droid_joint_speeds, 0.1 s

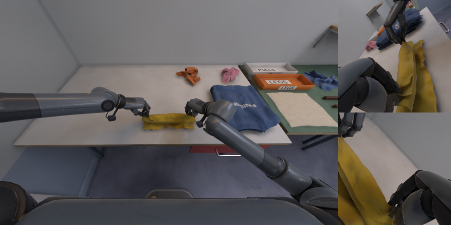R joints 9 47 -34 131 22 -58 29, 510 -111 862, 19 11 -98, 85 48 22, 0, tips 17 46 120, 24 58 125, 6 58 124, -13 52 121. L joints 74 84 -93 126 102 -18 -22, 498 134 867, 7 -17 -98, -41 89 -18, 0, tips 16 -49 119, 24 -56 124, 6 -58 125, -13 -51 121. Torso joints 610. Base. Head 0 52. Camera 125 0 1359, 62 0 -78, 0 -100 0

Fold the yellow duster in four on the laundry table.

[0.20, 0.04, 0.03, -0.06, 0.29, -0.10, -0.06, 1.00, 0.000, 0.000, 0.000, 0.000, 0.000, 0.000, 0.000, 0.000, 0.000, 0.000, 0.000, 0.000, 0.04, -0.05, 0.05, -0.09, 0.05, -0.06, 0.01, 1.00, 0.000, 0.000, 0.000, 0.000, 0.000, 0.000, 0.000, 0.000, 0.000, 0.000, 0.000, 0.000, 0.001, 0.000, 0.000, 0.00, 0.00, 0.00]
